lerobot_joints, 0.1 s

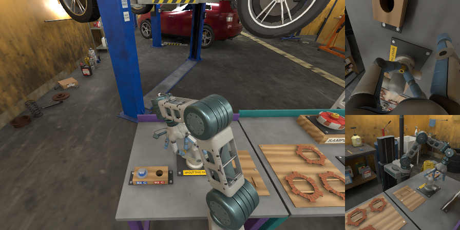R joints 8 -44 23 98 39 77 30, 512 84 963, -20 -32 -93, 86 -51 -1, 16, tips 0 -18 156, 111 0 148, 0 17 156, -111 0 149. Torso joints 572. Base. Camera 27 162 1557, 79 -3 -61, -4 -100 0
{"j1.pos": 8.1, "j2.pos": -44.1, "j3.pos": 22.7, "j4.pos": 97.8, "j5.pos": 39.0, "j6.pos": 77.2, "j7.pos": 30.1, "grip.pos": 10, "thumb_x.pos": 0.0, "thumb_y.pos": -17.8, "thumb_z.pos": 156.2, "index_x.pos": 111.2, "index_y.pos": 0.0, "index_z.pos": 148.2, "middle_x.pos": 0.0, "middle_y.pos": 17.4, "middle_z.pos": 155.7, "ring_x.pos": -111.0, "ring_y.pos": 0.0, "ring_z.pos": 148.8, "t1.pos": 572.4, "forward.pos": 0.0, "left.pos": 0.0, "turn_left.pos": 0.0}

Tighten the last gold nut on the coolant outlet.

{"j1.pos": 12.3, "j2.pos": -52.0, "j3.pos": 13.2, "j4.pos": 109.0, "j5.pos": 30.8, "j6.pos": 66.0, "j7.pos": 14.2, "grip.pos": 11, "thumb_x.pos": 0.0, "thumb_y.pos": -17.9, "thumb_z.pos": 156.2, "index_x.pos": 113.2, "index_y.pos": 0.0, "index_z.pos": 147.2, "middle_x.pos": 0.0, "middle_y.pos": 19.2, "middle_z.pos": 155.9, "ring_x.pos": -113.0, "ring_y.pos": 0.0, "ring_z.pos": 147.8, "t1.pos": 572.3, "forward.pos": 0.0, "left.pos": 0.0, "turn_left.pos": 0.0}
